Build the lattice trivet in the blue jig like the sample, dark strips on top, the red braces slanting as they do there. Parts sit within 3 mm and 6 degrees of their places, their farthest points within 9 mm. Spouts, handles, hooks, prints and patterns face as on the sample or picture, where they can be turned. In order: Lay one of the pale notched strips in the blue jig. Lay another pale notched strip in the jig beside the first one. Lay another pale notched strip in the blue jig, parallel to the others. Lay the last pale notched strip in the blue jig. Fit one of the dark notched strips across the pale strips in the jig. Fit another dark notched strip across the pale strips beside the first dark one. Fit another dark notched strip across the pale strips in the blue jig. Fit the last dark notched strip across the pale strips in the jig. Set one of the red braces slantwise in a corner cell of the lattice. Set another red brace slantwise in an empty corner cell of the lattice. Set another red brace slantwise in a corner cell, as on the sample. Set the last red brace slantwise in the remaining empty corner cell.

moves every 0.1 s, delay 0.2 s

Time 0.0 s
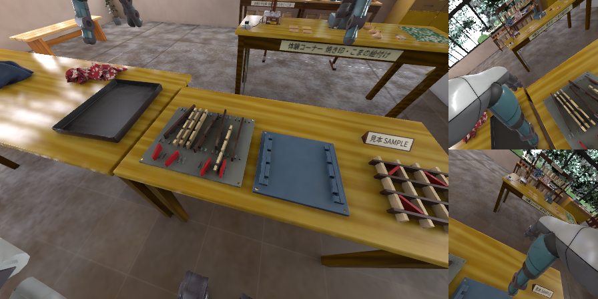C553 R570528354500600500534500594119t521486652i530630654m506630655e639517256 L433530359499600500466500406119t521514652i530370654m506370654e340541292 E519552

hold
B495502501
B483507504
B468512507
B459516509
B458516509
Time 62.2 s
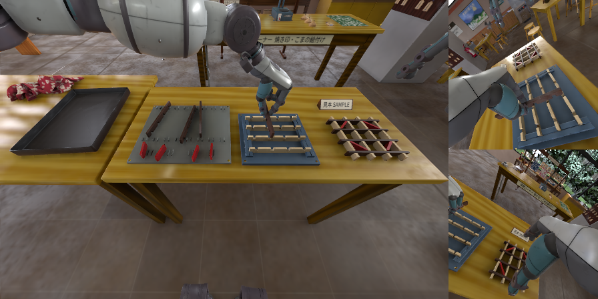C553 R615549325501600500505500600119t521486652i530630654m506630655e669535206 L539586348499600500401499489000t521453653i524429655m509445581e402511320 E503552

L551510489501500500500e548501511
L544514491e541502508
L526518495e525505505
L509518499e510507503
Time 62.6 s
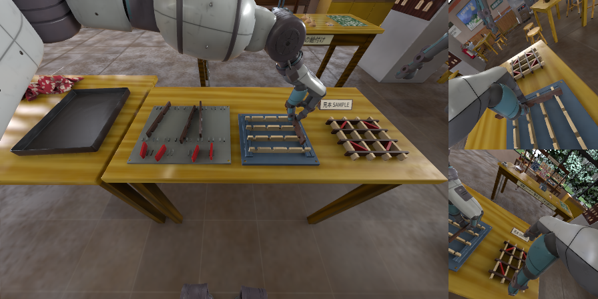C553 R615549325501600500505500600119t521486652i530630654m506630655e669535206 L561589343498600500401498489000t521453653i524429655m509445581e424509325 E503552

L500511501e502507502
Le498501500
hold
hold
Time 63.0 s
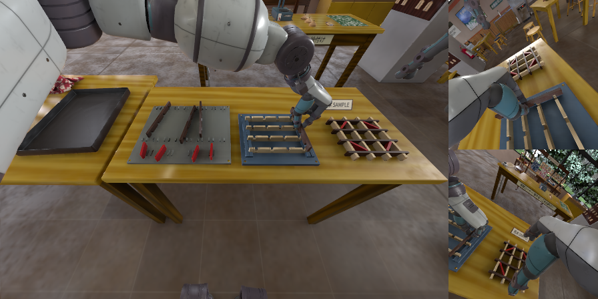C553 R615549325501600500505500600119t521486652i530630654m506630655e669535206 L566595342499600500401499489000t521453653i524429655m509445581e431512327 E503552

hold
hold
L499502500500500499500
L498503500500500497500
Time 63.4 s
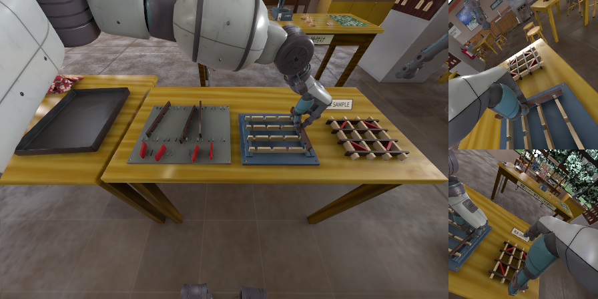C553 R615549325501600500505500600119t521486652i530630654m506630655e669535206 L566594342499600500401499489000t521453653i524429655m509445581e431511327 E503552

L498503499500500496500
L498503499500500497500
L499505499500500498500
L500507500
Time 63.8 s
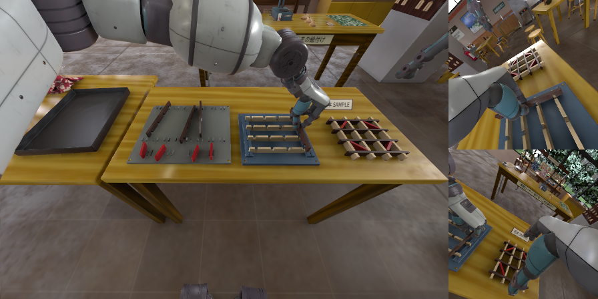C553 R615549325501600500505500600119t521486652i530630654m506630655e669535206 L566595342503600500401503489000t521453653i524429655m509445581e429513327 E503552

L500508500
L500507500
L500504500
hold
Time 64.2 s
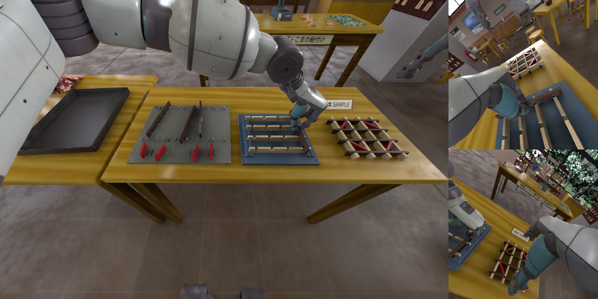C553 R615549325501600500505500600119t521486652i530630654m506630655e669535206 L565598342504600500401504489000t521453653i524429655m509445581e428515327 E503552

hold
L500501500501500500500t501492497i501509497
Lt502484495i503516495m500500501
L500502499501499500500t503477491i504523491m500499500
L500504499t503477491m500499499
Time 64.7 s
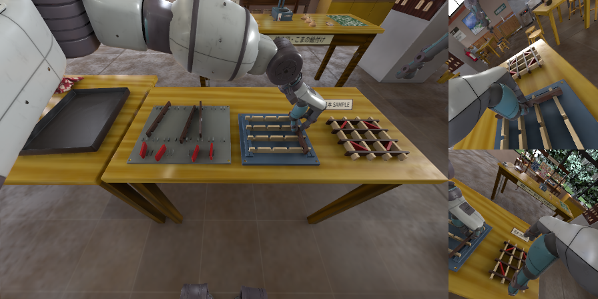C553 R615549325501600500505500600119t521486652i530630654m506630655e669535206 L565599342504600501401504489000t521453653i524429655m509445581e428516327 E503552

L500505500t503477491i504523490m500499498e503498500
L500506501
L500505501
L500506500
